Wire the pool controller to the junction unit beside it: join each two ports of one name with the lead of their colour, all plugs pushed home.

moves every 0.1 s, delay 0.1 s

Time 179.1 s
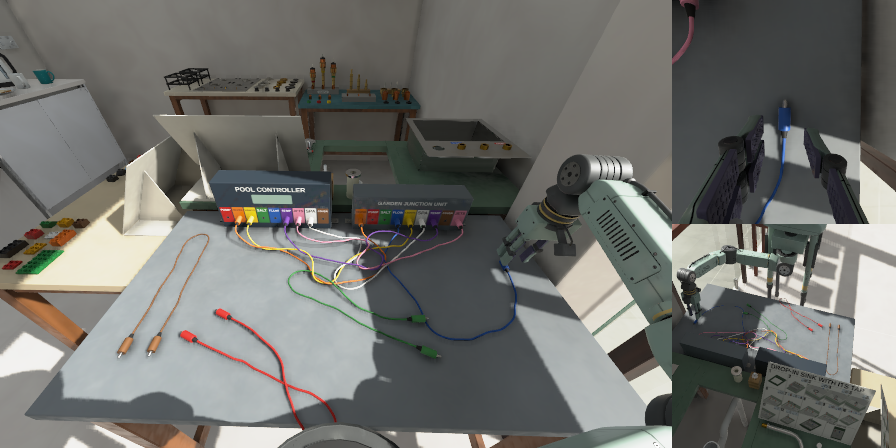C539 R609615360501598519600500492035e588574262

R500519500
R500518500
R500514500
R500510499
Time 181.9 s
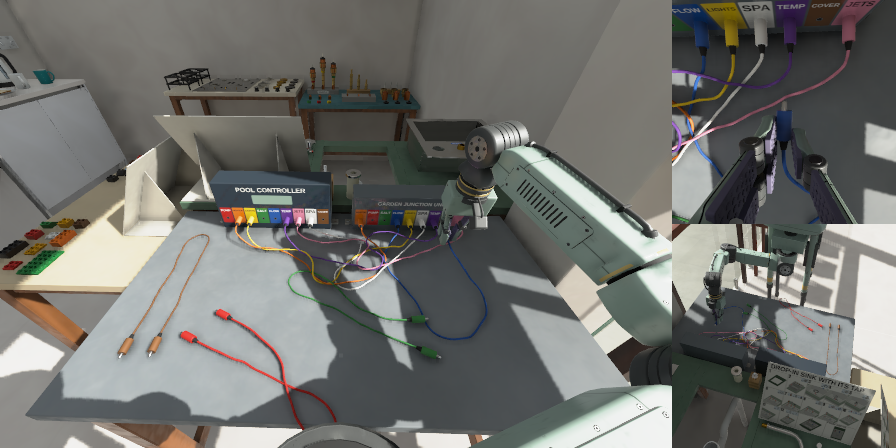C539 R568604367502598519600499492014e586566270

R438500505e491495524
R437500505e488493528
R437500505500499501500e486492529
R437500505e483492532
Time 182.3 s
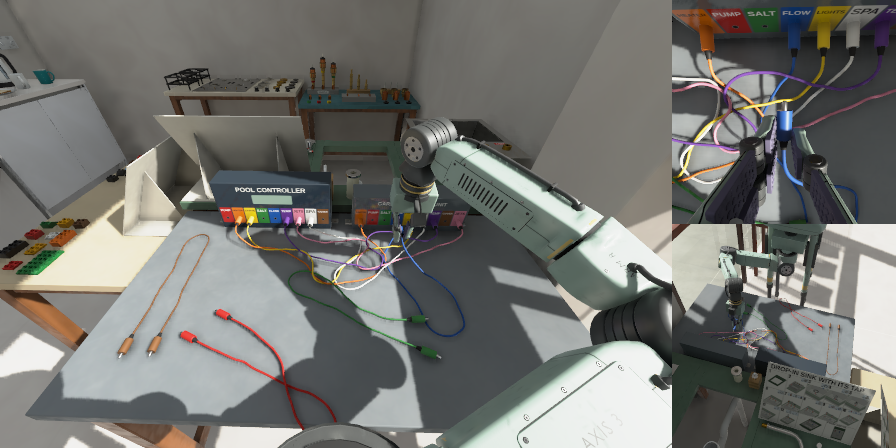C539 R537604370502598519600499494014e582563281

R436500505500499500500e480492534
R438500505500499500500e477492535
R438500505e474493535
R437500505500498501500e470493536
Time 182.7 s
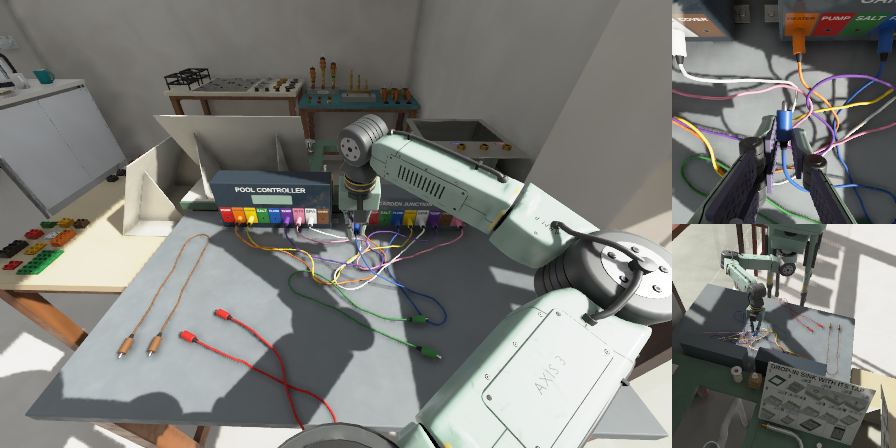C539 R509604372501598519600499495014e573559296

R439500505e467493535
R437500505e462492535
R439501507e460495533
R440502511e456497532
